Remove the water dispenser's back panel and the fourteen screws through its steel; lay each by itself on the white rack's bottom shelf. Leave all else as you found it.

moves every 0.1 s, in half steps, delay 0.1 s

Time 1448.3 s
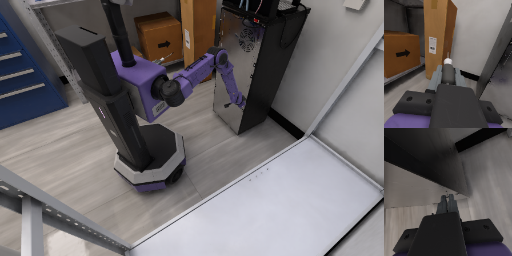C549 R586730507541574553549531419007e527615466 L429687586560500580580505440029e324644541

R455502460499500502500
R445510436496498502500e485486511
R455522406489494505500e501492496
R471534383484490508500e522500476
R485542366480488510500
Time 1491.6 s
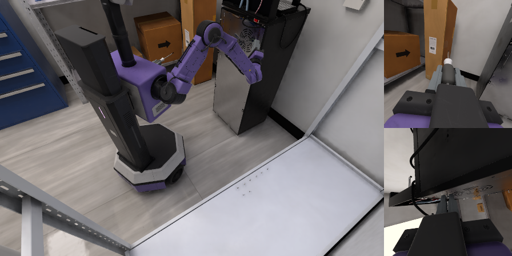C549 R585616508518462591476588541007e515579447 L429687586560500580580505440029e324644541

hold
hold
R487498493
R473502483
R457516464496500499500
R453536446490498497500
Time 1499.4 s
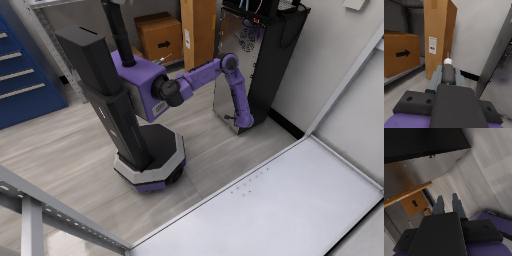C549 R565726468495568573500574432023e536613451 L429687586560500580580505440029e324644541

R495404630535510506500
R490402626535510506500
R486398623535508506500
R482396620535508506500
R480394616534508507500
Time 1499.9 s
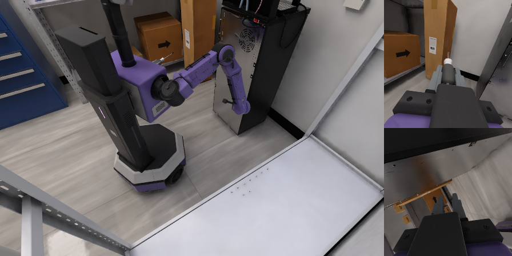C549 R564705496498546589492588454023e531603453 L429687586560500580580505440029e324644541

R480392614534508507500
R477390611534508507500
R472386608535508506500
R468384605534508505500
R466382601534508505500
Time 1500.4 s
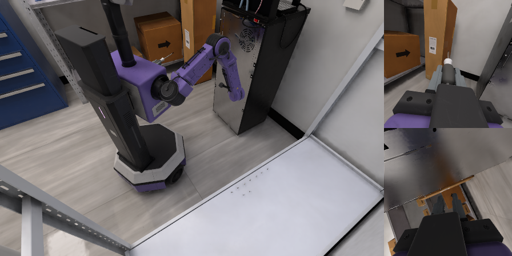C549 R560684519501525597485596476023e525594455 L429687586560500580580505440029e324644541

R464382598533508506500
R463382596533508506500
R461380595533508506500
R462380594534508505500
R461380592534508505500
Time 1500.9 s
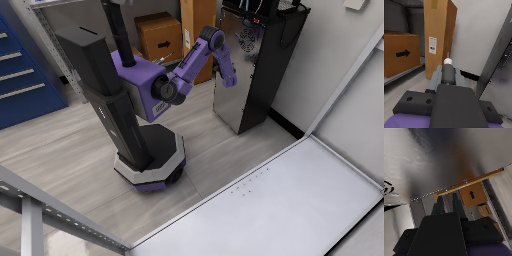C549 R553661539507503600481598498023e517587456 L429687586560500580580505440029e324644541

R461380592533508506500
R461380592533508506500
R461380592533508506500
R462380591533508506500
R463382589533508506500
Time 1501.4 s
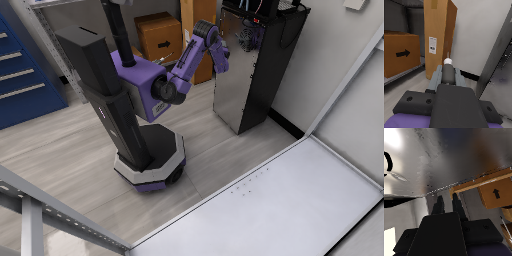C549 R545637557512481597478595521023e511583458 L429687586560500580580505440029e324644541

R466394579531508505500
R471412568526506504500
R481442543
R491468523
R497488508
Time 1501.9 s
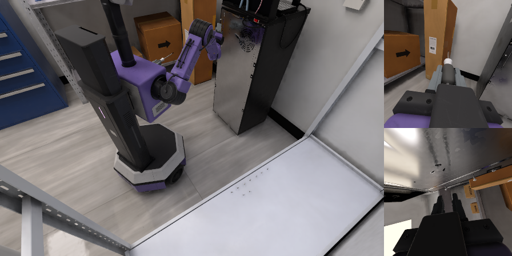C549 R538617573518463591476588540023e507583462 L429687586560500580580505440029e324644541

hold
hold
R500500500500502500500
hold
hold
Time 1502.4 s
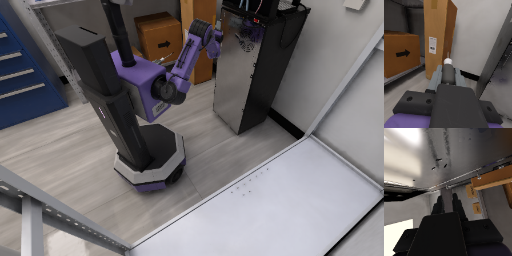C549 R538616574518462591476588541023e506584462 L429687586560500580580505440029e324644541

hold
R504490525e495510514
R509480549e496520522
R511476560e499526526
R510478551e501524523
R509484536
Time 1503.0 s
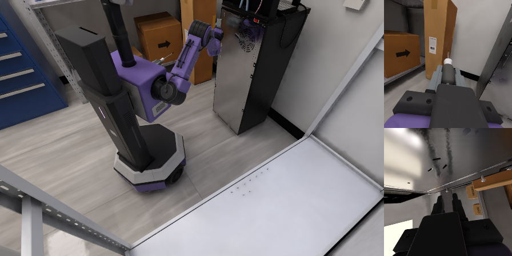C549 R539613579519462591476588542023e506586465 L429687586560500580580505440029e324644541

R506488522
hold
hold
hold
hold
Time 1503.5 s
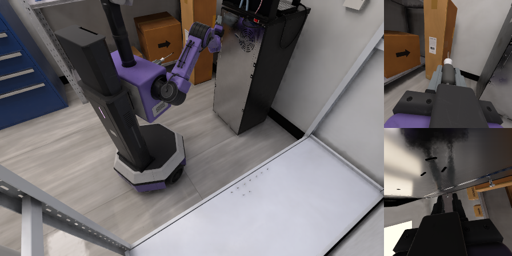C549 R540611584519462591476588541023e506588467 L429687586560500580580505440029e324644541

R500500500500500500477
hold
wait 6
R498500499
R497500498
R494500495
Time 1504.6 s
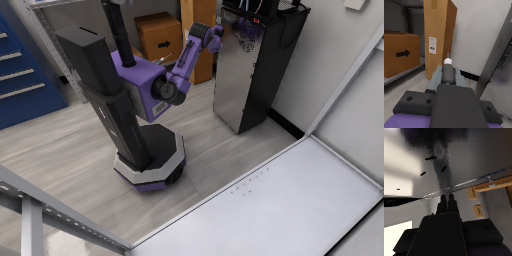C549 R540611584519462591476588541007e506588467 L429687586560500580580505440029e324644541

hold
hold
hold
hold
R487500493
R473502483
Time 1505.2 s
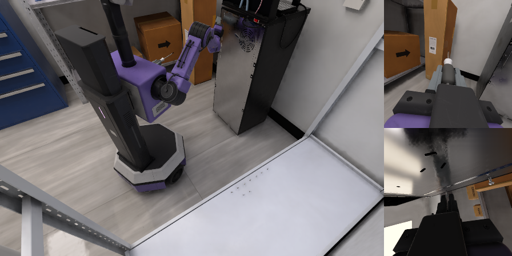C549 R539611584519462591476588541007e506588467 L429687586560500580580505440029e324644541

R460512464497498500500
R458528442493498500500
R481556424485496497500
R509584415479494495500
R533602410472492495500e521486471
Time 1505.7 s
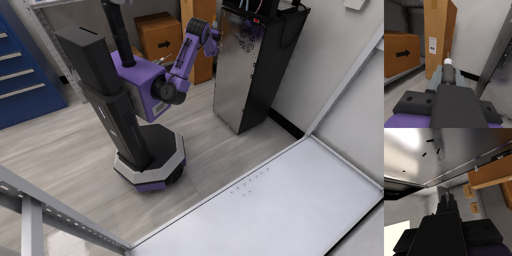C549 R533617574517467593476590537007e503582463 L429687586560500580580505440029e324644541

R543612406471492496500
R547614403469492495500
R547616403469492495500
R547616403469492495500
R547616403469492495500
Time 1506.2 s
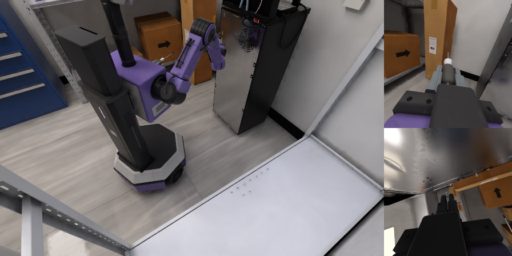C549 R542638556511485598478596517007e509581457 L429687586560500580580505440029e324644541

R548616402469492495500
R547616401469492495500e537524490
R546616402469492495500
R546616402469492495500
R544614401469492495500
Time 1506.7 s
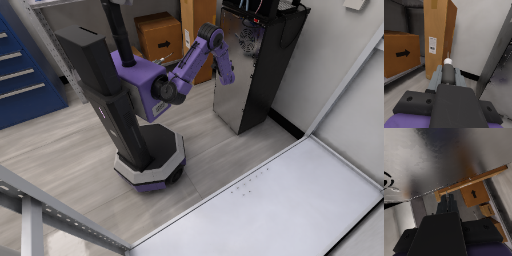C549 R551661537506505600482598496007e517585454 L429687586560500580580505440029e324644541

R544612398469492495500
R542610394469492495500
R538610392469492495500
R535608390467492494500
R533606386467492494500
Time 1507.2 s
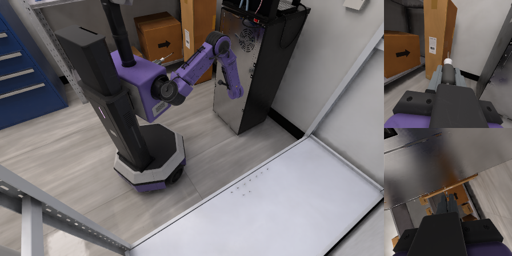C549 R559683517501526597486596475007e525592452 L429687586560500580580505440029e324644541

R530604383467492494500
R526602381467492494500
R524600377466492495500
R521596375466492495500
R518592372466492495500
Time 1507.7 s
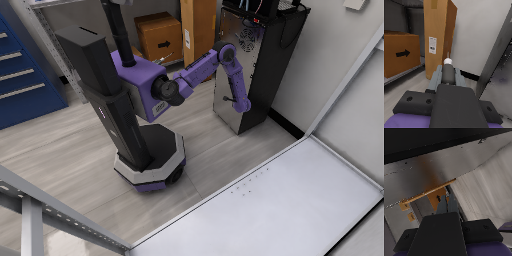C549 R565704493497546589492588454007e532601450 L429687586560500580580505440029e324644541

R513590369467492494500
R510588367467492494500
R508586365467492494500
R505582363467492494500
R502578361467494494500
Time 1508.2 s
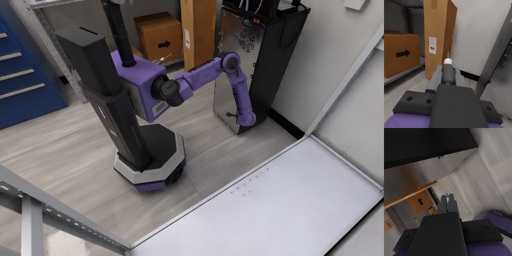C549 R568722467495565576499576435007e538611447 L429687586560500580580505440029e324644541

R498574358467492494500
R497572357467492494500
R492568357467492494500
R489566354467492494500
R488562353467492494500e517548463
